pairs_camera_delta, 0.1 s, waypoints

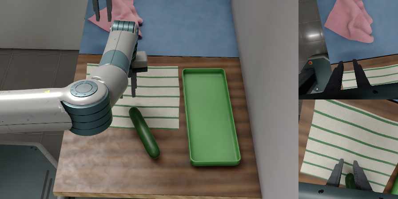R -73 -21 1355, -1 63 77, 99 -9 9, 30. L -160 -291 1451, -1 63 78, 100 3 -2, 29. Base. Camera 1865, 1 -63 -77

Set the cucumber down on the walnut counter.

R: position x=+4 y=+0 z=-14 rotation rx=+0.0 ry=+0.0 rz=-0.1 | L: position x=+0 y=-1 z=+0 | base forward=+0 left=+0 turn_left=+0.0
